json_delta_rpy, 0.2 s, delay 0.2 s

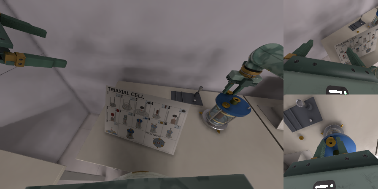R 471 -514 1065, -1 -1 -100, -33 -94 1, 36. L 396 230 1347, 69 -45 -57, -71 -59 -40, 110. Base. Camera 122 -3 1446, 68 -3 -73, -4 -100 0

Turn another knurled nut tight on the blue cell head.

{"right": {"position": {"x": 0.6, "y": 0.1, "z": 0.0}, "rotation": {"roll": 0.0, "pitch": 0.1, "yaw": 6.3}, "grip": 0.00}}
